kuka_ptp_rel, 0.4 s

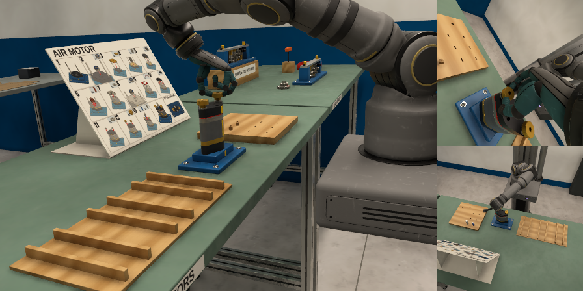R joints 144 -59 110 74 25 106 128, 451 -65 134, -1 0 -100, -94 -35 1, 11, tips 14 22 91, 15 55 92, 6 37 53. Torso joints 563. Base. Camera 50 783 306, 41 -86 -29, -91 -42 -5

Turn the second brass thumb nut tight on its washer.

PTP_REL {A1 -12.19, A2 7.14, A3 -0.85, A4 13.18, A5 -11.90, A6 -18.92, A7 -19.55}
GRIP(14.2)
SET_thumb({thumb_x -1.6, thumb_y -7.1, thumb_z 1.6})
SET_index({index_x -0.8, index_y 8.4, index_z 2.1})
SET_middle({middle_x 0.0, middle_y -1.5, middle_z 0.6})
SET_torso({t1 -1.1})
